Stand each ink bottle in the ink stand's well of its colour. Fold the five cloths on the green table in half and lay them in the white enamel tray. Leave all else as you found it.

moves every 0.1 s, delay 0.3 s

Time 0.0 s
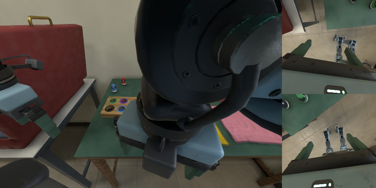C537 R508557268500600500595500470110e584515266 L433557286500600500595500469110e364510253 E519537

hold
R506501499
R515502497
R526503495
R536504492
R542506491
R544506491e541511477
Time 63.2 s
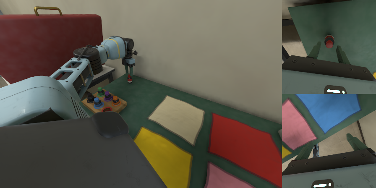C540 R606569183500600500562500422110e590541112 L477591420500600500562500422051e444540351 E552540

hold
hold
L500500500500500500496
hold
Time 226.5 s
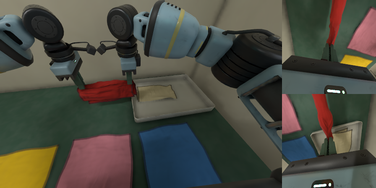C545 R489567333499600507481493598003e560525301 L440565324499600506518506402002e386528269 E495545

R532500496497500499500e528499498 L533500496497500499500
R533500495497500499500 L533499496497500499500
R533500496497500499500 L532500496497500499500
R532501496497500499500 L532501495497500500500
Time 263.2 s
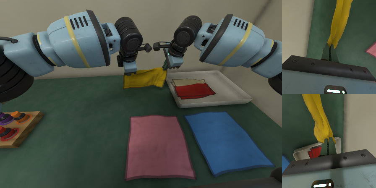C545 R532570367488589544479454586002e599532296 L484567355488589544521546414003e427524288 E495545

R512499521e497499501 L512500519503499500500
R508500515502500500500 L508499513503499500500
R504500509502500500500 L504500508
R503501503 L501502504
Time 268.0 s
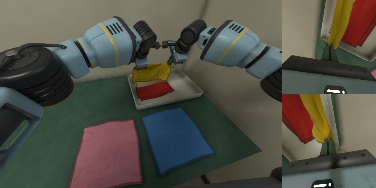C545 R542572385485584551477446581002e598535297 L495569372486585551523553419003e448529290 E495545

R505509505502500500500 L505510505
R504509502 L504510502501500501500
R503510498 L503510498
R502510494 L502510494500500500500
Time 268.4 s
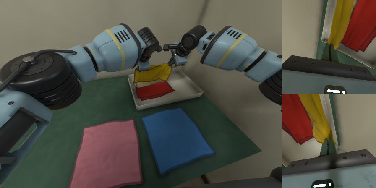C545 R544575389485582555478443579002e599538297 L497573375485582555523557421003e452531290 E495545

R502510492 L501510492499500500500
R502509491499500500500 L502509491498501500500
R503508490498500500500 L503508490
R503507490498500499500 L503507489499500499500
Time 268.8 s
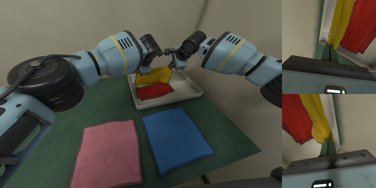C545 R546580387484582556478442579002e601540296 L498577374484582556522558421003e453534290 E495545

R503507489498500499500 L502506489498499499500
R503507489 L502506489498500500500
R504508490498501500500 L503507489498500500500
R503508490498500499500 L503508490498500500500
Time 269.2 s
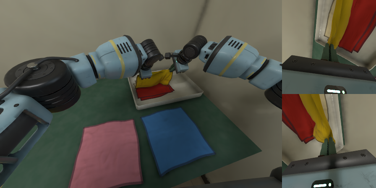C545 R547583383485583554477444580002e604541294 L500581370485583554522556420003e450535290 E495545

R503508490498500499500 L502509490498500500500
R503509490498500500500 L502509490498500499500e495499500
R502508490498500500500 L503507491498500499500
R503507492498500499500e504498497 L503506491498500500500
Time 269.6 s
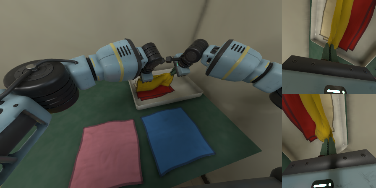C545 R548586379486584552477446581002e607543292 L501583366486585551523553419003e448536291 E495545

R502505494 L502505493
R501503497499500500500 L501503496499500500500
hold
R500500500 L500500500
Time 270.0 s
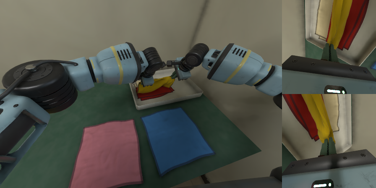C545 R549590374486586549477449583002e610544291 L502588361486586549523551417003e447536291 E495545

hold
L500500500
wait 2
R501501499 L500501499
R501503497 L501503497
R502506494 L501506494499500500500
R502508492499500499500 L501508492
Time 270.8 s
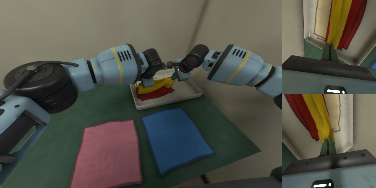C545 R549591374486587548477450583002e610544291 L502588361486587548523550417003e447537291 E495545

R502509492 L502509491
R502509491499501500500 L502509491499500500500
R503510491498501500500 L502509491
R503510491 L502509491499500499500
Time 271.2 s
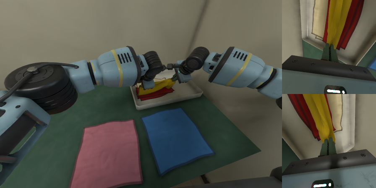C545 R550593371487587548476450584002e612545290 L503591358487587547523549416003e446538291 E495545

R503510491499500499500 L503510491498500499500
R503509491498500499500 L503509491
R503509490 L503508489498500500500
R503509489497500500500 L502509489497500500500
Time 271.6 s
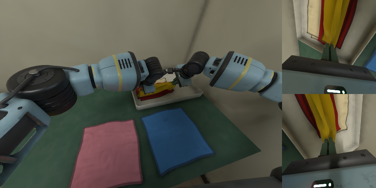C545 R551598368487588546477452585002e614546288 L504595354487588546524548416003e445540291 E495545

R503509489497500499500 L503509489496500499500
R503508490497500499500 L503508489497500499500
R503508490497500499500 L503507490497500499500
R503507490496500499500 L502506491497500499500
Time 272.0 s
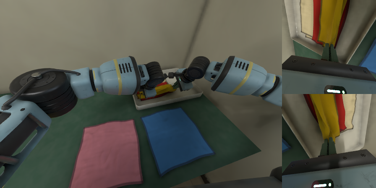C545 R552602363488589543476455586002e616548287 L505599350488589543524545414003e444542291 E495545

R502506491497500499500 L502506491497500500500
R502504493497500499500 L502505492497500500500
R502503495 L502503494
R501501497499500500500 L501501497499500499500
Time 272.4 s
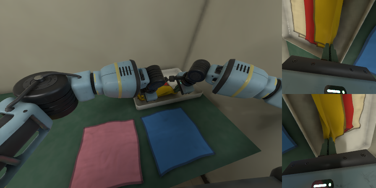C545 R554605359489591539476459588002e618549285 L507602346489591539525541412003e444544291 E495545

L500501499
R500500500 L500500499499500500500
hold
L500500500
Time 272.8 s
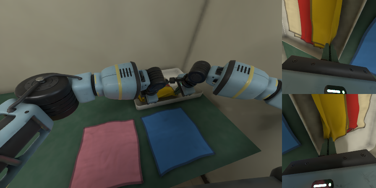C545 R554606356490593536475462589002e618549285 L507604343490592537525538411003e444545291 E495545

R500500500
R500501500 L500501500
R500502499 L500502500
R501503499 L500503499
R501504499 L500504499
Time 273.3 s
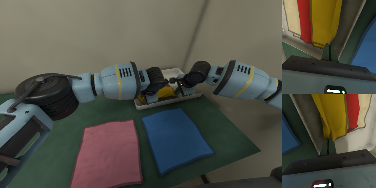C545 R554606356490593536475462589002e618549285 L507604343490593536525537411003e444545291 E495545

R500504499 L500504499
R500503500e500497501 L500503499
hold
hold
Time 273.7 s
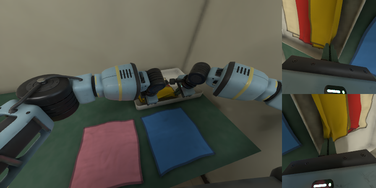C545 R555608356490593536475462589002e618549285 L507605343490593536525537411003e444546291 E495545

hold
hold
R500500500500500500522 L500500500500500500521
Le500496500
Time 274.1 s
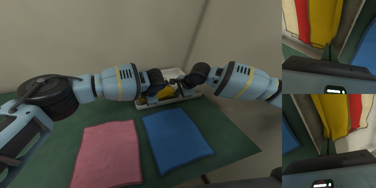C545 R555608355490593536475462589002e618548285 L508605342490593536525537411003e444546291 E495545

hold
L500500500
hold
R500498500 L500498500
R500496499499500500500 L500496500
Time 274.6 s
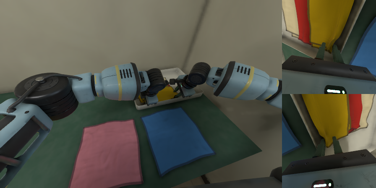C545 R555608355490593536475462589024e619548285 L507605342490593536525537411024e444544291 E495545

R500492499 L500492500499500500500
R500489500498500499500 L500489500498500500500
R500487499 L500487499498500499500
R500486499498500499500 L500486499498500499500
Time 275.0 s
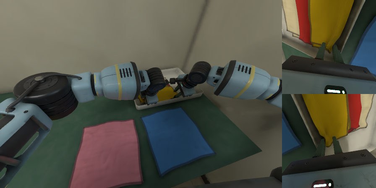C545 R555607355490593536475463589024e619548285 L508604342490593536525537411024e444544291 E495545

R499484497497500499500 L498484498497500499500
R497483496496500499500 L496482497496500499500
R495481494495500499500 L495481495495500499500
R493479494494500499500 L494480494494500499500
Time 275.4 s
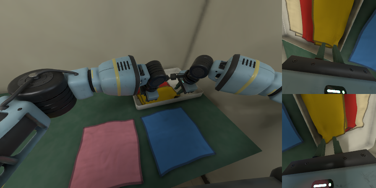C545 R555600355491594533475466591024e618545285 L508598342491594533525534409024e443542291 E495545

R493480493494500498500 L494479493494500498500
R495482494495500498500 L494481494495500498500
R496486495496500499500 L496486496496500499500e496491499
R497491497497500500500 L498491497497500500500
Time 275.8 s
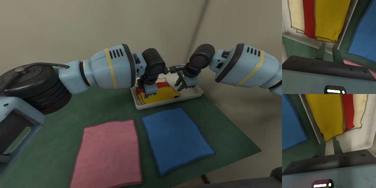C545 R552592352493596526474474593024e616542287 L505589339493597525526526407024e441538291 E495545

R499496499
hold
L500500500
hold
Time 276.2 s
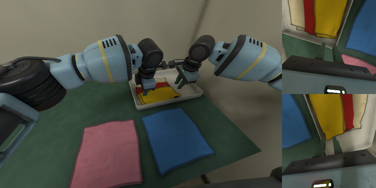C545 R551586351494598520474479594024e613539289 L504584338494598520526521406024e439535291 E495545

R500500499e500505501 Le500505501
R501501497 L501501497
R502502493499500499539 L502502493499500499540
R503500488498499499500 L503500487498500499500
R504505481497499499500 L504505480497499499500
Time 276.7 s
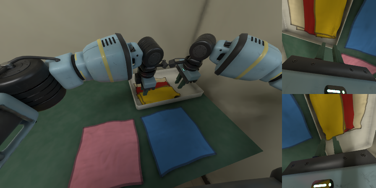C545 R551585350494598520474479594024e613537289 L504582337494598520526521406024e439534290 E495545

R506507475497500499500 L506506474497499499500
R507507470496500499500 L507507469496499499500e496501500
R508507467495499499500 L508507466496499499500e497502500
R508508466495499499500 L509507465496499499500e498504500
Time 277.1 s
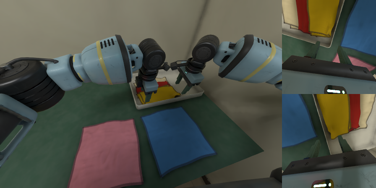C545 R552586343495598517473482595064e615538287 L505583330495598517527517405064e438535291 E495545

R508509467495499499500 L509508465495500499500
R507509468495499499500 L508508466495500499500
R507510469496499499500 L507510469496499499500
R506511472496499499500 L507511471496499499500
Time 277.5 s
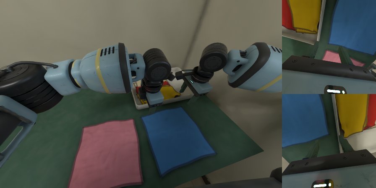C545 R556589329497599511472489595063e622540282 L509587315497599511529512405064e436537291 E495545

R506513475497500499500e510501489 L506512474496500499500
R505514477497500499500 L505513477497500499500
R504515479497500499500 L504515480498500499500
R504516481 L504515482498500499500
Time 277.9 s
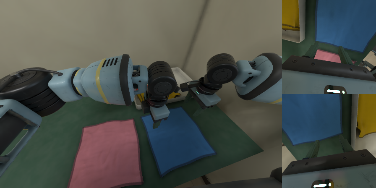C545 R559594316498600505470495595063e627542276 L512591301498600505530505405064e437541291 E495545

R504516484498500499500 L504515485498500500500
R503515487 L503515487498500500500e502506500
R502514491499500500500 L502514491
R501513494499500500500 L501512494
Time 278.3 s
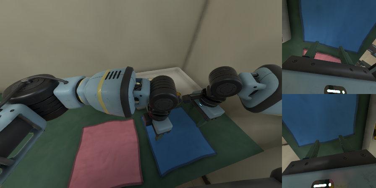C545 R561600307499600502471498596063e631543272 L514598293500600502530502405064e437545291 E495545

R500510497 L500511497
R500508499 L500508499
R500506500 L500505500
R500503500 L500504500
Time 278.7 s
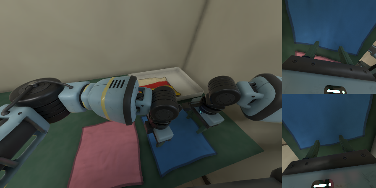C545 R562606303500600500470500596063e632546270 L515603289499600500530500404064e438548291 E495545

R500501500
hold
hold
R500501500 L500501500
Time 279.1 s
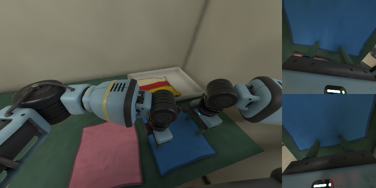C545 R562608303500600500470500596063e632547270 L515606289500600500530500405064e438550291 E495545

R500502501 L500502500
R500504501 L500504500
R500505501 L500505500
R500505500 L500506500
R500505500 L500505500
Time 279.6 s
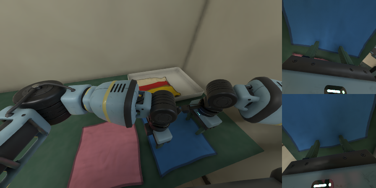C545 R562609303500600500470500596063e632547270 L515606289500600500530500405064e438550291 E495545

R500504500 L500504500
R500504500 L500503500
hold
hold
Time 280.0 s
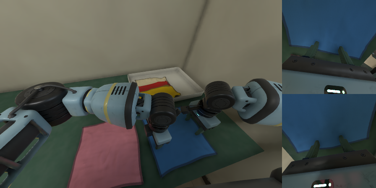C545 R562611303500600500470500595064e632548270 L515609289500600500530500405064e439551291 E495545

L500503500
R500504500500500500496 L500504500499500500495
hold
R499503501
R499503501501500501500
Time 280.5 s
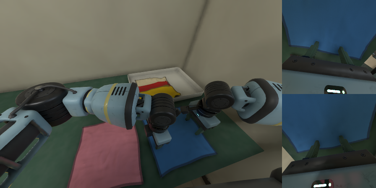C545 R562611303500600500470500595063e632548271 L515609289500600501530501404064e439551291 E495545

hold
R500503501501500501495 L501504500500500499495
hold
hold
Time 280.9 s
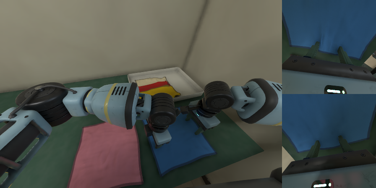C545 R562611303501600500470501595060e632548271 L515609289499600500530501405060e439552291 E495545

L500504500499500500500
R499504502501500500495 L500504500499500500495
hold
hold
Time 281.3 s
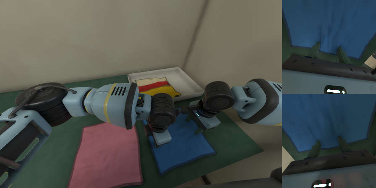C545 R562611303500600500470501595056e632548271 L515609289500600501530501404055e438552291 E495545

hold
R500503502501500501494 L500504499499500500494
hold
hold
hold
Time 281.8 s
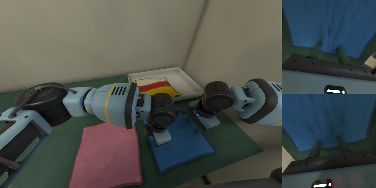C545 R562611303501600500470501595052e632548271 L515609290500600501530501405051e438552291 E495545

R500503502501500501495 L500504500500500500495
hold
hold
hold
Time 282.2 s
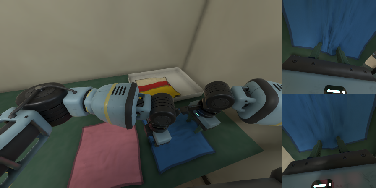C545 R562611303501600500470501595042e632548271 L515609290500600501530501405042e439552291 E495545

R500504502500500500495 L500504500499500499495
hold
hold
hold
R500503502501500501495 L500504500499500500495
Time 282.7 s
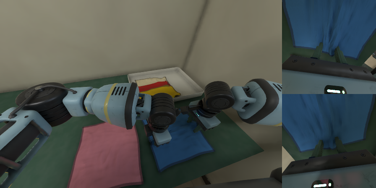C545 R562611303500600499470501595038e632548271 L515609290500600500530500404037e438552291 E495545

hold
hold
hold
R500504502501501500495 L500504499500500500495
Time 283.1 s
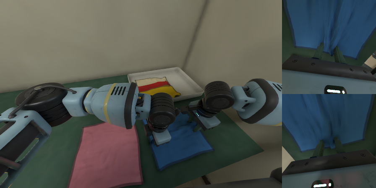C545 R562611303500600500470501595033e632548271 L515609290500600500530500405033e438552291 E495545

hold
hold
hold
R500503501500499501495 L500504499499500500496
hold
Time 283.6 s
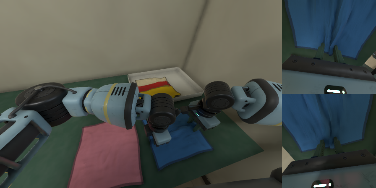C545 R562611303500600500471500596029e632548271 L515609290500600501530501405028e438552291 E495545

hold
hold
R500504502501500500495 L500504500499500500494
hold
hold
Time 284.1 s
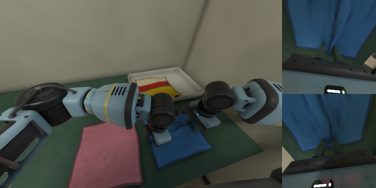C545 R562611303500600499470501595025e632548271 L515609289500600501530501405025e438552291 E495545

hold
R500503502500500500494 L500504500500500500495
hold
hold
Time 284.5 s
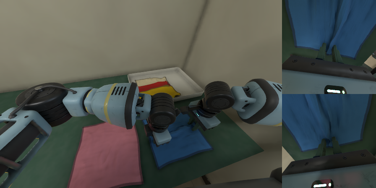C545 R562611303500600500470500595021e632548271 L515609290500600500530500405020e438552291 E495545

R500503501
R500503501501501501494 L500504500499500500493
hold
R500504500500500500497 L499504501500500500497
hold
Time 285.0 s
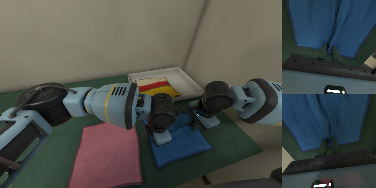C545 R562611303501600500470500595015e632548271 L515609289500600501530501405016e439552291 E495545

R501504501500500500497 L499504502500500500497
hold
hold
hold
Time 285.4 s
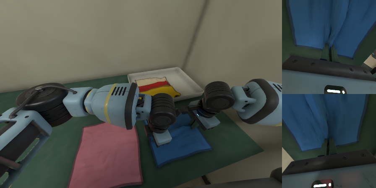C545 R562611303500600501471500596004e632548271 L515609289500600500530500404006e439552291 E495545

L499504502500500500497
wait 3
R501502501 L499502502
R501500501 L499501502
R501497501 L499497502
R501493500e500493500 L499493501
R500489500 L499489500
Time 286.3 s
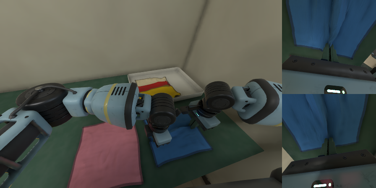C545 R562611303500600500470500596002e632548271 L515609289501600500529499404002e438552291 E495545

R500486500 L499486500
R500485500 L500485500
R500485500 L500484501
R500484500 L500484501
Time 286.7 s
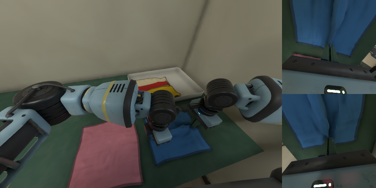C545 R562607303500600501471499596002e632546270 L515605289500600500529500404002e438550291 E495545

R500483500 L500483501
R500482501 L500482501
R499481502 L499481501
R499480502 L499480502e500485500
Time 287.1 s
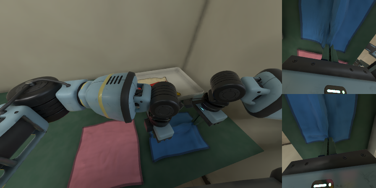C545 R562601303500600501471499596002e632544270 L515599289500600500529500404002e438547291 E495545

R499478502 L499479503
R499479502 L500478503
R499479503 L499479504
R499480507 L498480507501500501500
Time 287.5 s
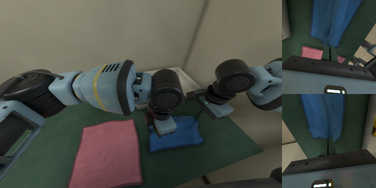C545 R562591304500600501471499596002e632541271 L515590290500600500529500404002e438542291 E495545

R498481510502500500500 L498481511502500501500
R497482515504500501500 L497482516504500501500
R496483521505500502500e495491506 L496483521505500502500
R495485527507500502500e494492506 L494485527507500502500
